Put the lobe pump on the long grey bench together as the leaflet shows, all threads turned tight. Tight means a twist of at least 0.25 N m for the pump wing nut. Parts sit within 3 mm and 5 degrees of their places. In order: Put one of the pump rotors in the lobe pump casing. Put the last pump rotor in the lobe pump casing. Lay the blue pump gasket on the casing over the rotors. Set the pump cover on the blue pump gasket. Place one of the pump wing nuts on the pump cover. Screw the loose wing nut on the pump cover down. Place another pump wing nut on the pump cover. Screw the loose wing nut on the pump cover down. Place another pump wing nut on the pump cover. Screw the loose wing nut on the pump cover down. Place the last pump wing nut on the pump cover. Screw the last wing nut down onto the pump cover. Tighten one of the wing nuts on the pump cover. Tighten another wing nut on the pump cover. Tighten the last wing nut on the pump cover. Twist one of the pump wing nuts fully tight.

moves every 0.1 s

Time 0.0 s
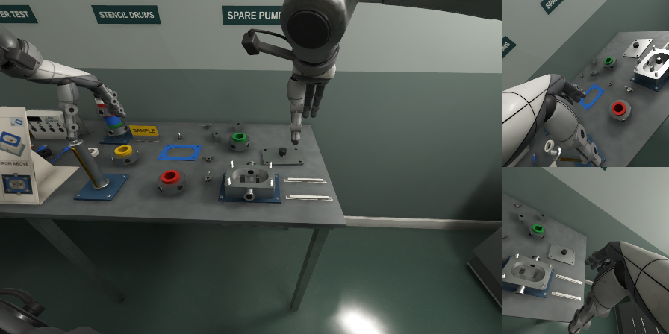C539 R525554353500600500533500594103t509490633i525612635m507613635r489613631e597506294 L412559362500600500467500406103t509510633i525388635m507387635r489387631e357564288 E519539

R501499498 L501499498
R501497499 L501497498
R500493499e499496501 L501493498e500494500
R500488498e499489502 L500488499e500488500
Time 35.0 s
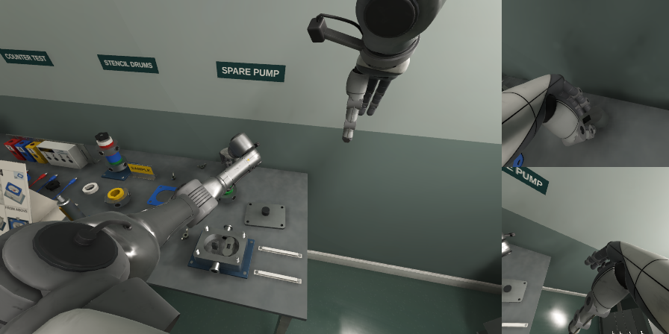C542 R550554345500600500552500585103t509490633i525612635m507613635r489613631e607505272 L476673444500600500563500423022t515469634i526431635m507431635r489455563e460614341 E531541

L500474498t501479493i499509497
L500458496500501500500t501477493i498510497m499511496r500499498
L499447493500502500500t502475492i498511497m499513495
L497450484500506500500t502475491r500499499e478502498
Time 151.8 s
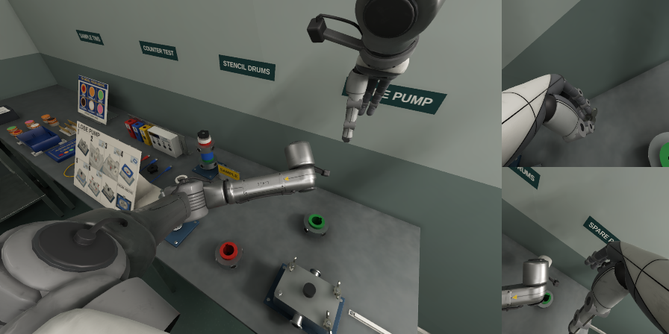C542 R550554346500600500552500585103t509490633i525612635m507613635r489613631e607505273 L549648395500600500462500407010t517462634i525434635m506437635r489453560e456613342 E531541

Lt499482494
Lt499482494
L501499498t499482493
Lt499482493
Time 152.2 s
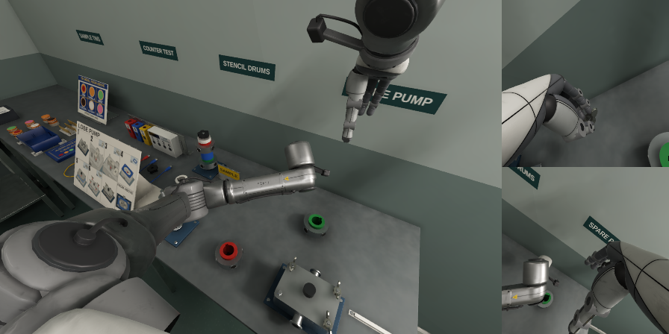C542 R550554346500600500552500585103t509490633i525612635m507613635r489613631e607505273 L549648395500600500462500407010t516462634i525434635m506437635r489453560e456613342 E531541

Lt499482493
Lt499482494
Lt499482494
Lt499482494
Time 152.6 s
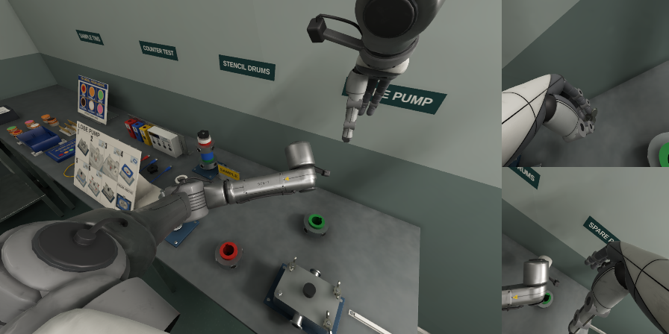C542 R550554346500600500552500585103t509490633i525612635m507613635r489613631e607505273 L549649395500600500462500407010t516462634i525434635m506437635r489453560e456613342 E531541

Lt499482493 B493497500
Lt498482493 B481492500
Lt498482493 B467486500
Lt498482493 B456482500
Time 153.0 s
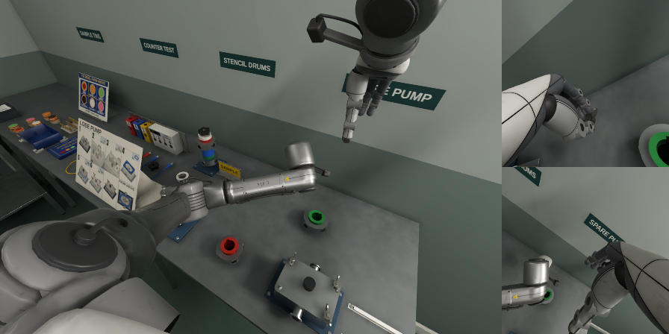C542 R549554344500600499552501585103t509490633i525612635m507613635r489613631e607504269 L548649393500600499463499407010t517462634i525434635m506437635r489453560e455613339 E531541

Lt498482493 B447479500
Lt498482493 B444477500
Lt498482494 B445477500
Lt498482494 B449479500
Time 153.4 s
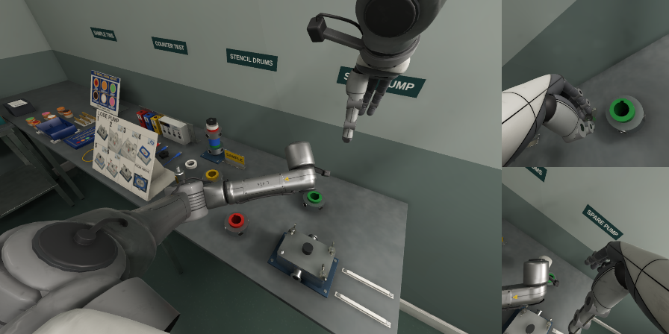C542 R550553345500600500552500585103t509490633i525612635m507613635r489613631e607505270 L549648395500600500462500407010t517462633i525434635m506437635r489453560e456613340 E531541

Lt498482494 B457483500
Lt498482493 B469487500
Lt497482493 B482493500
Lt497482493
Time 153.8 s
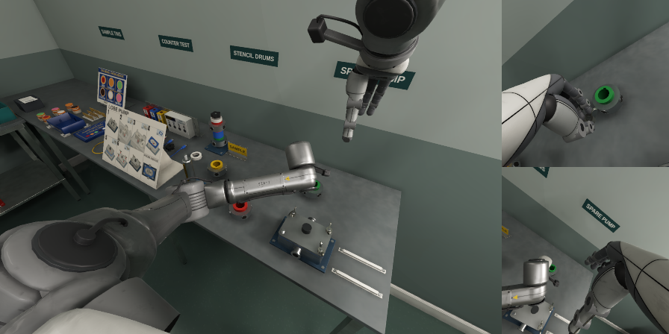C542 R550554346500600500552500585103t509490633i525612635m507613635r489613631e608505274 L549648396500600500462501407010t516462634i525434635m506437635r489453560e457613343 E531541

Lt497482494
Lt497482494
Lt497482494
Lt497482493i498512495
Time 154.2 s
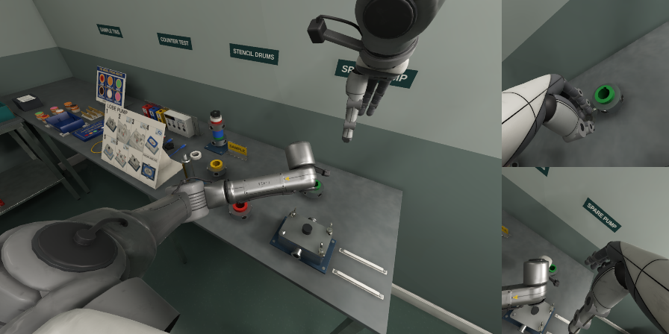C542 R550554346500600499552500585103t509490633i525612635m507613635r489613631e607505272 L549649395500600500462500407010t516462634i525434635m506437634r489453560e456613341 E531541

Lt497482493m500506497
Lt497482494
Lt497482494
Lt497482493m500506498
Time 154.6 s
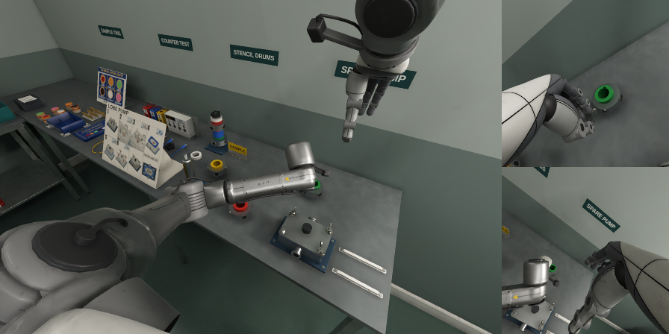C542 R550554346500600500552500585103t509490633i525612635m507613635r489613631e607505273 L549648395500600500462500407010t516463634i525435635m506437634r489453560e456613342 E531541

Lt497481493i499511496
L500497498t497481493
L499484498t496482493
L499469497t496482493
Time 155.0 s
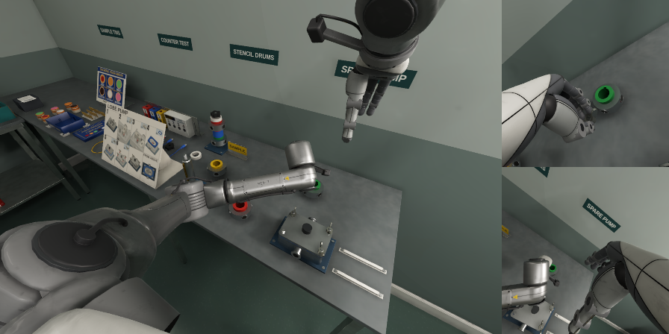C542 R550554345500600500552500585103t509490633i525612635m507613635r489613631e607505273 L549646395500600500463500407010t516463634i526435635m507437635r489453560e456612342 E531541

L497460491500501500500t496482493
L493461483500502500500t496482494
L487480471500503500500t496482494
L481503461500504501500t496482494e478511492
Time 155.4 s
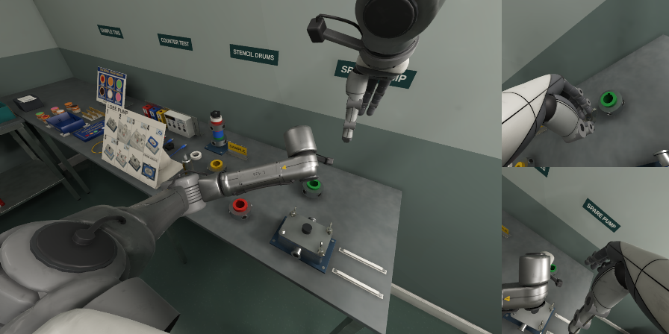C542 R550554346500600500552500585103t509490633i525612635m507613635r489613631e607505273 L546633389501600501460501408010t516463634i526435635m507437635r489453560e453610344 E531541

L478518455499505501500t496482493e473517486
L478522454499505501500t496482493e473518483
L479524454499504501500t496482493e473519480
L480523454499504500500t496482494i497511496e474518479
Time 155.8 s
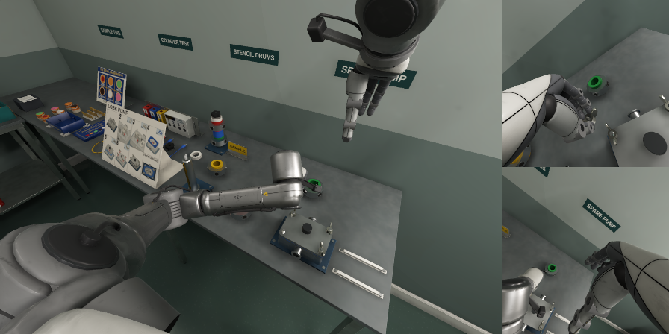C542 R550554346500600500552500585103t509490633i525612635m507613635r489613631e608505273 L537641370500600501454501411010t516462633i526435635m507437635r489453560e441618337 E531541

L480523455499505500500t496482494
L480521458499505501500t496482494
L483518463499504501500t496482493
L488513471500503500500t496482493
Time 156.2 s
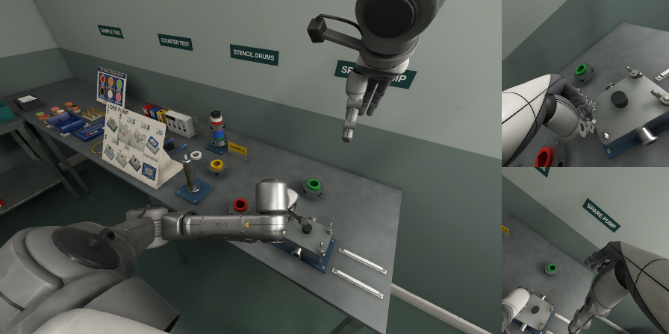C542 R550554346500600500552500585103t509490633i525612635m507613635r489613631e608505273 L529650353500600500448500414010t516463634i525435635m507437635r489453560e430624328 E531541

L493507484t496482493
L498503494t496482494
L500500498499500501500t495482494
Lt495482494
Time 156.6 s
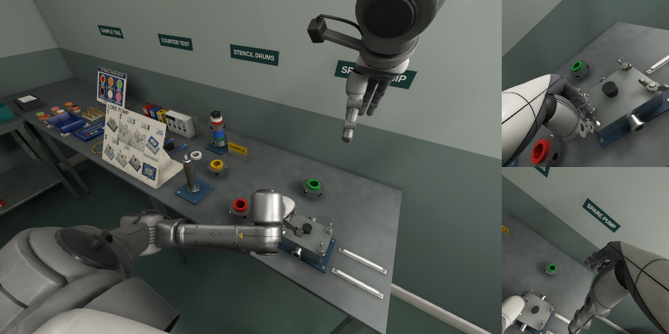C542 R550554346500600500552500585103t509490633i525612635m507613635r489613631e608505273 L527653350500600500447500415010t516463634i525435635m507437635r489453560e428626325 E531541

Lt495482493
Lt495482493
L501500498t495482493
L501502499t495482494
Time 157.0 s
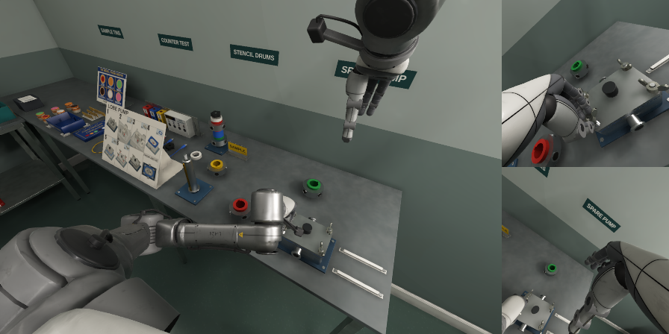C542 R550554346500600500552500585103t509490633i525612635m507613635r489613631e608505273 L527653349500600500447499415010t516463633i525435635m507437635r489453560e428626325 E531541

L501503499t495482494
L500503498t495482494
L500504498t495482493
L501504499t495482493
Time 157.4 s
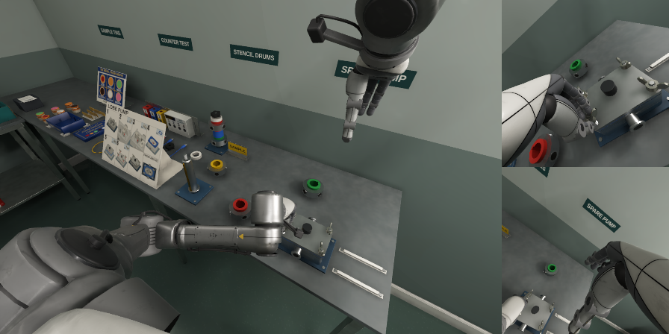C542 R550554346500600500552500585103t509490633i525612635m507613635r489613631e607505273 L527654349499600500447499415010t516463634i525435635m507437635r489453560e428626325 E531541

L501505499t495482493
L500505499t495482494
L500505498t494482494
L500504498t494482494e499499501
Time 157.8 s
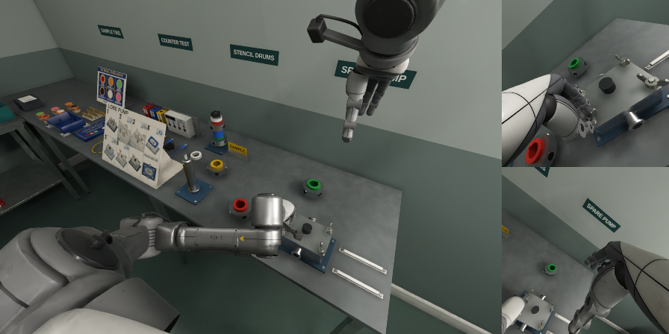C542 R550554346500600500552500585103t509490633i525612635m507613635r489613631e607505273 L527657349499600499447499415010t516463634i525435635m506437635r489453560e427627324 E531541

Lt494482493
L501500499t494482493
Lt494482493
Lt494482493
L500499498500502499500t494482493
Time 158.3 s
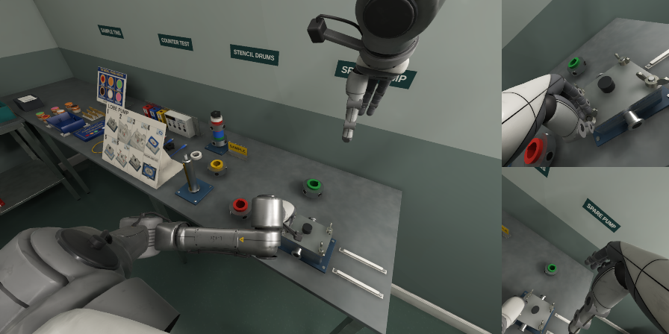C542 R550554346500600500552500585103t509490633i525612635m507613635r489613631e608505273 L527658350500600500447499415010t516463634i525435635m506438635r489453560e427627324 E531541

L500499499500513499500t494482493
L500500499500527500500t494482493
L500499499500535500500t494482493
L500499499500537500500t494482493
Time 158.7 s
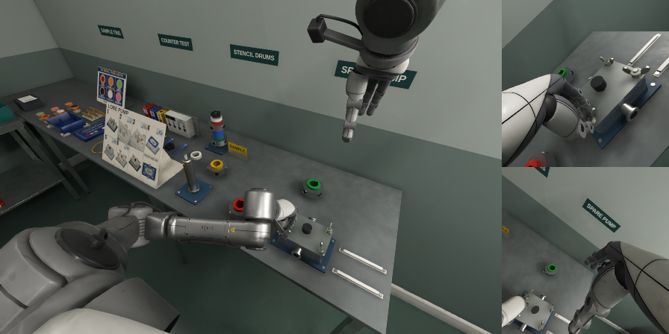C542 R550554346500600500552500585103t509490633i525612635m507613635r489613631e608505273 L527658350500600500423500436010t516463633i525435635m506438635r489453560e420619329 E531541

L500499499500537500500t493482493e483459528
L500499499500535499500t493482494
L500499499499523499500t493482494
Lt493482494
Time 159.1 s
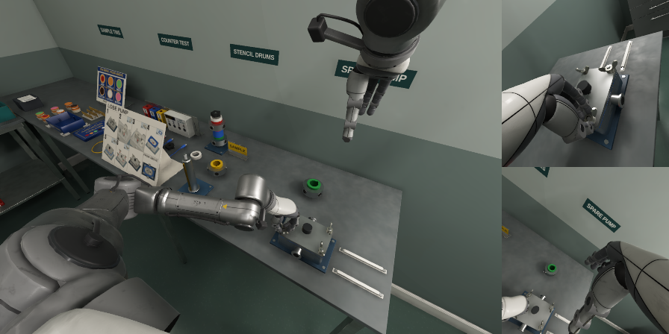C542 R550554346500600500552500585103t509490633i525612635m507613635r489613631e608505273 L527658350500600500403500477010t516463633i525435635m506438635r489453560e414604338 E531541

Lt493482493
Lt493482493
Lt493482493
Lt493482493
L500499498501500499500t496490497i499506498m500503499
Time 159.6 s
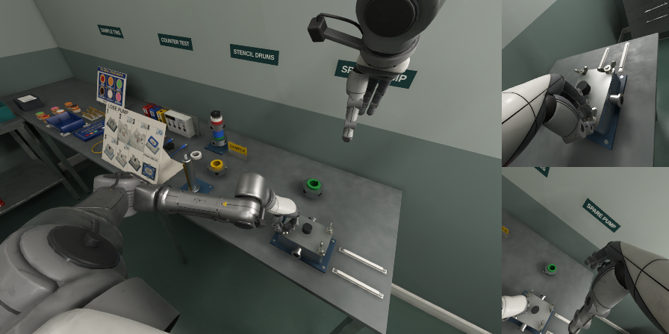C542 R550554346500600500552500585103t509490633i525612635m507613635r489613631e608505273 L527658350500600500402500478010t516463633i525435635m506438635r489453560e414604339 E531541

L499498498501501497500t500499500i500501500m500501500
L499497498502501493500t500501500i500499500m500499500
L499495498503500488500
L499494497504500483500t500500499i500499500m500499500
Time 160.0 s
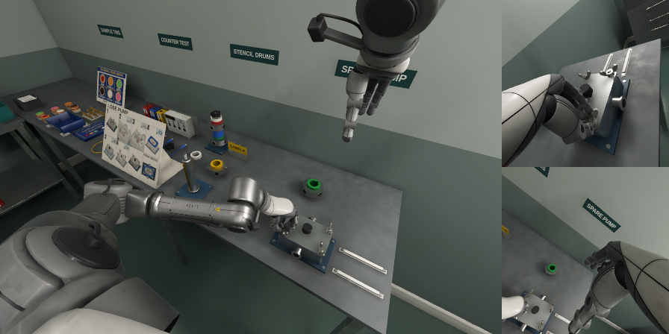C542 R550554346500600500552500585103t509490633i525612635m507613635r489613631e607505273 L527657350510599502403510479014t516465634i525433635m506437635r489453560e410605335 E531541

L501494497504500481500t500500499m500499500
L503495498504500483500t499503500i500495500m500495500
L506495498503500489500t499509500i500491500m500489500r500502505
L509496498502500494500t498513500i500488500m500487500r500503507
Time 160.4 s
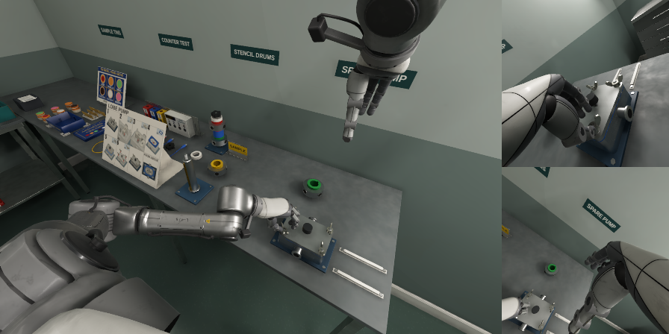C542 R550554346500600500552500585103t509490633i525612635m507613635r489613631e608505273 L530654350533594507408534480029t515473634i525426635m506428635r489455563e404612326 E531541

L511496498t497516500i500488501m500487501r500503507
L509497498t497516499i500488500m500488500r500501506
L508498498t497516499i500489500m500488500
L506498498t498516499i501489500m500489500
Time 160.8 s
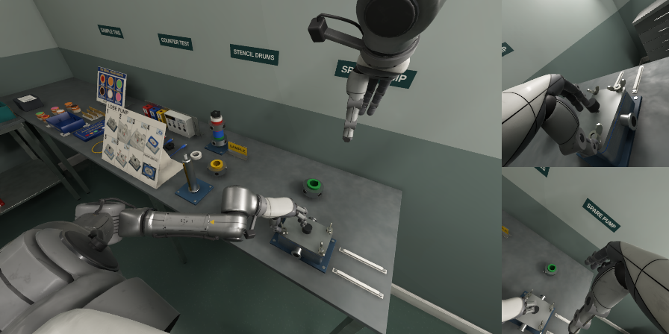C542 R550554346500600500552500585103t509490633i525612635m507613635r489613631e608505273 L533653349534594508408535480065t511493633i525411635m507412635r489456570e406614325 E531541

Lt499509500i501489500m500489500r500500501
Lt499504501i500489500m500489500
Lt500500501i500493500
Lt500499501i500498500
